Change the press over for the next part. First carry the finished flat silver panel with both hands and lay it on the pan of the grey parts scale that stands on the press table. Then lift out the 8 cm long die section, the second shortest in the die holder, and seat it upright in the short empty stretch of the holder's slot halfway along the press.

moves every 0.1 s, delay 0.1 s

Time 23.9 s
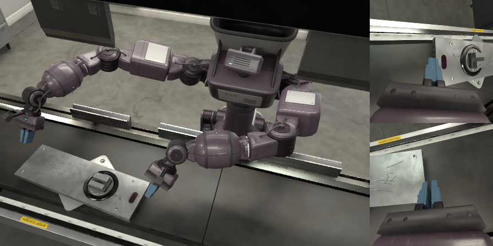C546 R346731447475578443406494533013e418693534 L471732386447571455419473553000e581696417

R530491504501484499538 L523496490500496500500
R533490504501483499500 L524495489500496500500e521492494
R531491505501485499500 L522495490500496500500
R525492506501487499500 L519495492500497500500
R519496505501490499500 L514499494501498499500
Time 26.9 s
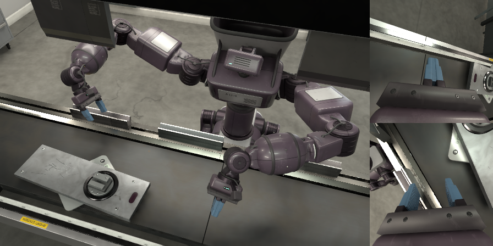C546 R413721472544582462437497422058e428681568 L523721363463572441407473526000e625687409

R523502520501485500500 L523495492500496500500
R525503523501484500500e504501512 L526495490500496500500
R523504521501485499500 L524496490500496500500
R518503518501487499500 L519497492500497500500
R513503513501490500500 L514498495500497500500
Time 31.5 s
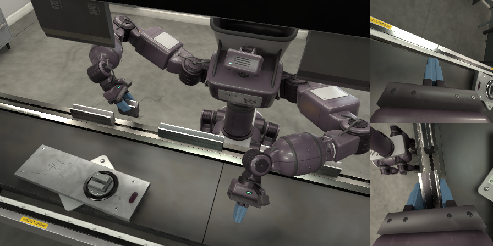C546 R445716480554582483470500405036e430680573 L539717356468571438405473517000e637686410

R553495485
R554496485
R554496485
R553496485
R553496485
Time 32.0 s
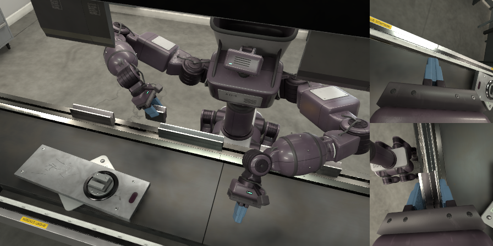C546 R477716470554582483470500405036e425682560 L540717356468571438405473517000e637686410

R554496484
R554496484e493509439
R554497484e498507435
R554496485e505505431
R554497485e511505429
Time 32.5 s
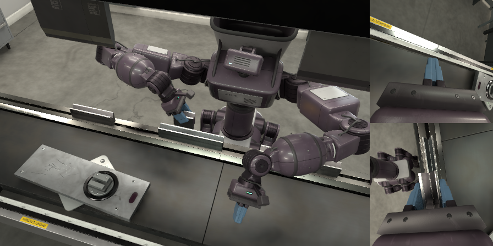C546 R503715462554582483470501405036e420686530 L539717356468571438405473517000e637685411

R554497484e518502429
R555497484e525498431
R555496485e531496435
R554496485e536494440
R552498485e539493446
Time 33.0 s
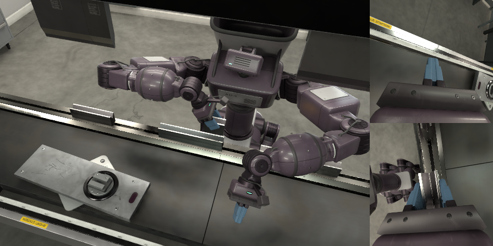C546 R535715453554582483470501405036e430687492 L540717356468571438405473517000e637685411

R546500485e537495455
R539502488e533497465
R527510494e523502477
R516519496e514508485
R507526497e506513490
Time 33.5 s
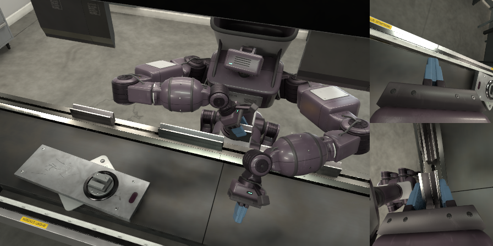C546 R558719446554582483470501405036e448686469 L540717356468571437405473517000e637685411

R502527498499499500500e502514494
R501521500e501511496
R501513501e501507498
R500507501e500504500
Re499501501
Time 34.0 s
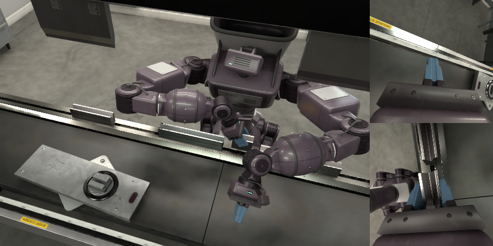C546 R561731445555582483471500404036e450693465 L540717356468571438405473517000e637686410

hold
hold
hold
hold
R499497499500501499500
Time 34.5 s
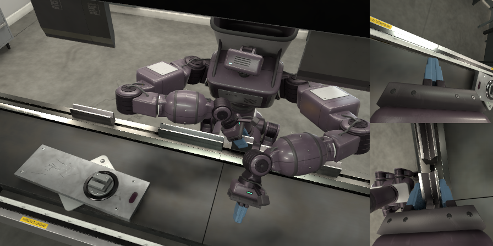C546 R561733445555582483471500404036e450693465 L540717356468571438405473517000e637686411

R498497497
R498498497500501500500
R499501499
R500503501
R499503501
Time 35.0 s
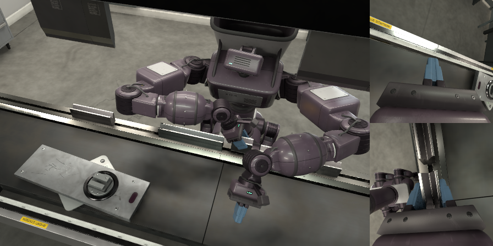C546 R560734444555582483469500405036e450694465 L540717356468571438405473517000e637686410

R499502501
R499502501
R500502501
R500502501
R500502501e500500500
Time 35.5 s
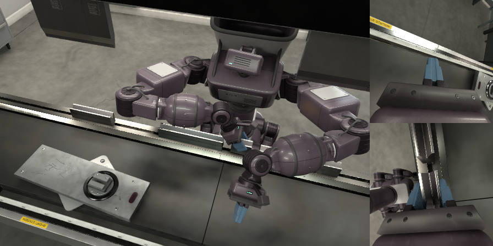C546 R560737444554582483469500405036e449696465 L540717356468571438405473517000e637686410

R499503501
R499502501
R499502501
R499503501
R499497501
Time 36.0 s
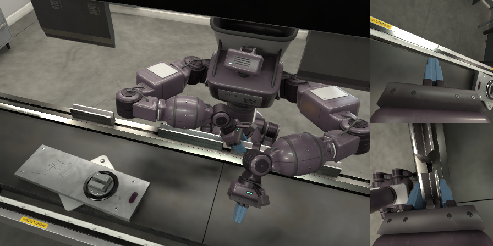C546 R560740444555582483469500405036e449697464 L540717356468571438405473517000e637686410

L500500500
hold
hold
hold
R500497500
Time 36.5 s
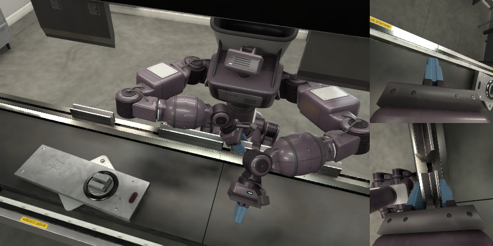C546 R560740444555582483469500405036e449697465 L540717356468571438405473517000e637686410

R501500500500500500524
hold
hold
hold
hold
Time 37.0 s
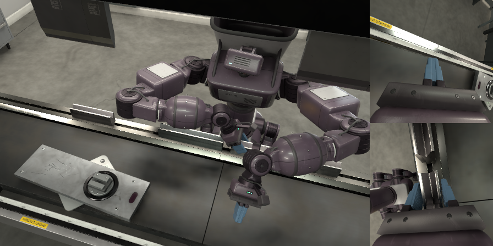C546 R560740444555582483469500405041e449698464 L540717356468571438405473517000e637686410

hold
hold
hold
R499493500
R498485501
R497478501
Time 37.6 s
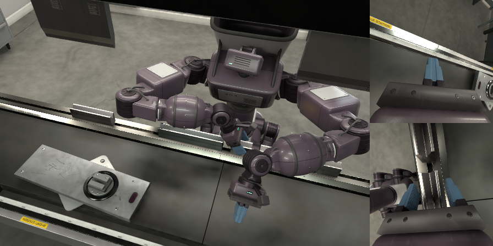C546 R560738444555582483469500405060e449697465 L540717356468571438405473517000e637686410

R496475502
R494473503
R492473505e493482511
R491474507
R491477508
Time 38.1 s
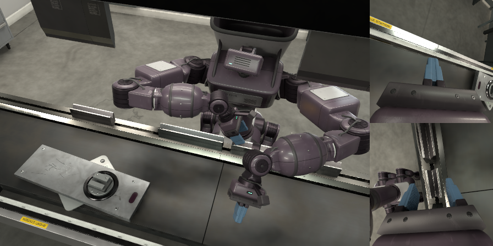C546 R557724446555582482469500405060e447690469 L540717356468571438405473517000e637686410

R492483506
R494488504
R497494502
R500498501
hold
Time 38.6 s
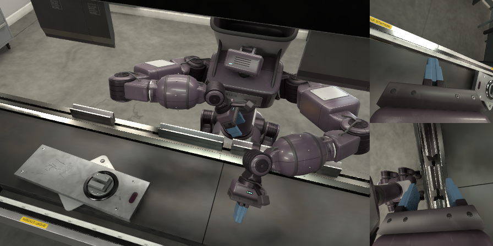C546 R554717449555582483469500405060e444685473 L540717356468571438405473517000e637686410

hold
hold
hold
hold
hold
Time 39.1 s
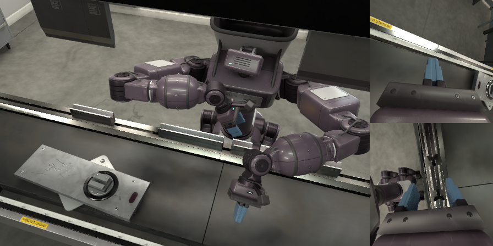C546 R554717449555582483469500405060e444685473 L540717356468571438405473517000e637686410

hold
hold
hold
hold
hold
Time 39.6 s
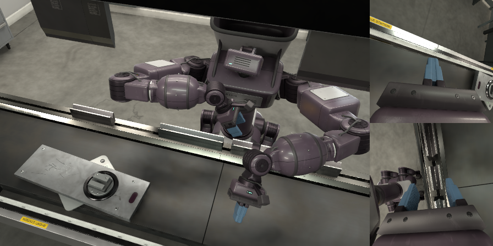C546 R554717449555582483469500405060e444685473 L540717356468571438405473517000e637686410

done
